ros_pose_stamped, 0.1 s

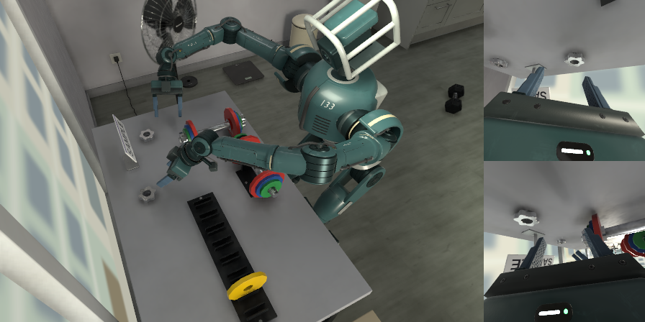R 565 -278 938, 28 63 -72, -93 35 -6, 75. L 657 0 945, 56 -36 -75, 61 79 7, 75. Base. Camera 723 669 1732, -29 -59 -75, -90 44 1
right_pose: {position: {x: 0.5650, y: -0.2785, z: 0.9375}, orientation: {x: -0.535, y: 0.757, z: 0.191, w: 0.323}}
right_gripper: {position: 0.0748}
left_pose: {position: {x: 0.6567, y: 0.0002, z: 0.9446}, orientation: {x: 0.311, y: 0.881, z: -0.082, w: 0.345}}
left_gripper: {position: 0.0749}
base: {forward: 0.0000, left: 0.0000, turn_left: 0.000}

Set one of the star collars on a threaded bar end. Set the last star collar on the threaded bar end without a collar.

right_pose: {position: {x: 0.6045, y: -0.2811, z: 0.9231}, orientation: {x: -0.490, y: 0.749, z: 0.226, w: 0.385}}
left_pose: {position: {x: 0.7070, y: -0.0038, z: 0.9196}, orientation: {x: 0.228, y: 0.883, z: -0.094, w: 0.399}}
base: {forward: 0.0000, left: 0.0003, turn_left: 0.000}
